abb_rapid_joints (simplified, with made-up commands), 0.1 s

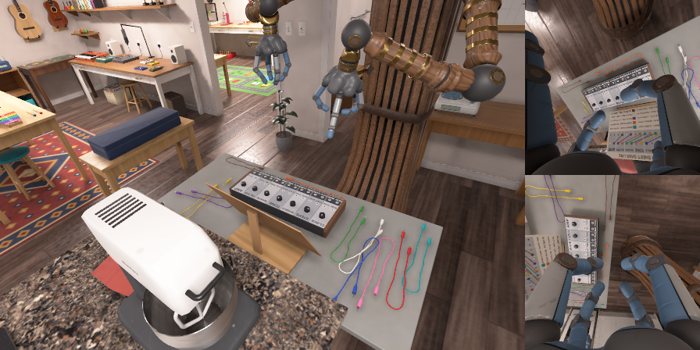R joints 67 70 -94 129 71 -99 -92, 519 -271 507, 0 0 -100, -89 46 0, 52, tips 0 -36 179, 35 0 179, 0 36 179, -35 0 179. L joints 48 40 -80 117 61 -107 0, 529 66 444, -12 -27 -96, -52 84 -17, 44, tips 0 32 163, 144 0 160, 0 -32 163, -146 0 158. Torso joints 676. Base. Camera 1339 622 879, -50 -63 -59, -74 66 -9
T_ROB_R: MoveAbsJ [67.1,69.7,-94.1,129.1,71.3,-99.3,-91.6], v10, fine, tool0;
T_ROB_R: g_MoveTo 52.0;
T_ROB_R: Set_thumb [0.0,-36.1,178.5];
T_ROB_R: Set_index [35.5,-0.1,178.8];
T_ROB_R: Set_middle [0.0,35.5,178.8];
T_ROB_R: Set_ring [-35.5,-0.1,178.8];
T_ROB_L: MoveAbsJ [48.1,40.2,-80.2,117.3,60.7,-107.4,-0.3], v10, fine, tool0;
T_ROB_L: g_MoveTo 44.1;
T_ROB_L: Set_thumb [0.0,31.7,162.6];
T_ROB_L: Set_index [143.7,0.0,159.7];
T_ROB_L: Set_middle [0.0,-31.9,162.7];
T_ROB_L: Set_ring [-145.9,0.0,157.5];
Set_torso [676.1];
Set_base [0.0,0.0,0.0];

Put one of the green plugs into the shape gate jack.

T_ROB_R: MoveAbsJ [67.1,69.7,-94.2,129.0,71.2,-99.3,-91.7], v10, fine, tool0;
T_ROB_R: g_MoveTo 51.6;
T_ROB_R: Set_index [35.3,0.0,179.0];
T_ROB_R: Set_middle [0.0,35.4,178.9];
T_ROB_R: Set_ring [-35.3,0.0,178.9];
T_ROB_L: MoveAbsJ [47.4,43.4,-86.0,119.1,61.2,-106.5,-0.5], v300, fine, tool0;
T_ROB_L: g_MoveTo 44.4;
T_ROB_L: Set_thumb [0.0,32.4,162.9];
T_ROB_L: Set_index [147.0,0.0,156.5];
T_ROB_L: Set_middle [0.0,-32.1,162.7];
T_ROB_L: Set_ring [-146.4,0.0,157.1];
